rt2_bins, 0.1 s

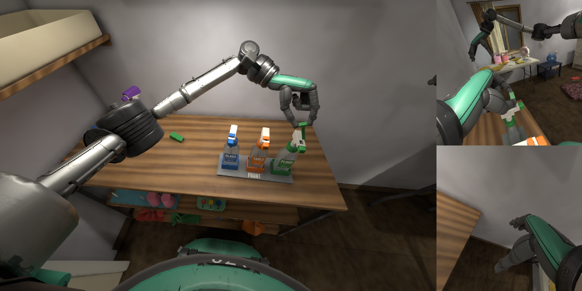R 489 -498 351, 0 0 -100, 99 -17 0, 96, tips 15 -12 123, 21 106 124, 4 106 125, -13 107 122, -28 104 102. L 429 -174 287, -55 -33 -77, 5 90 -43, 6, tips 15 -32 124, 16 -62 125, 7 -44 64, -10 -43 57, -22 -41 52. Base. Camera 127 9 545, 62 8 -78, 11 -99 -1

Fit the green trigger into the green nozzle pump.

0 128 128 128 128 128 128 0 128 128 128 128 128 128 128 128 128 128 128 128 128 128 128 128 128 125 127 129 128 255 128 128 128 128 128 128 128 128 128 128 128 128 128 128 128 128 128 128
